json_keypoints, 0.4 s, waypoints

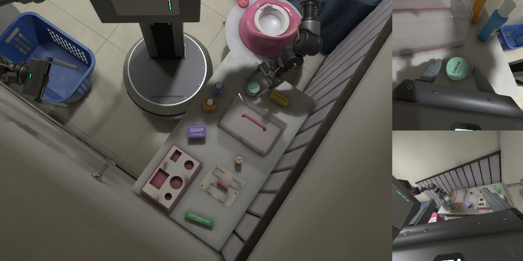R 412 -230 430, 26 96 -13, 94 -28 -18, 110. L 301 410 45, 34 -58 -74, -86 -50 0, 74. Base. Camera 730 144 1445, -17 1 -99, 1 100 1
{"right": {"points": [381.7, -344.9, 445.6, 350.9, -212.0, 442.0, 473.7, -247.8, 418.9]}, "left": {"points": [260.7, 479.7, 134.1, 260.6, 386.8, 44.8, 341.7, 434.2, 44.7]}, "base": [0.0, 0.0, 0.000]}

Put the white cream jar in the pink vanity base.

{"right": {"points": [381.5, -345.0, 445.7, 350.7, -212.1, 442.1, 473.5, -247.9, 419.1]}, "left": {"points": [262.0, 476.6, 128.8, 279.2, 393.9, 39.4, 325.8, 421.2, 39.4]}}
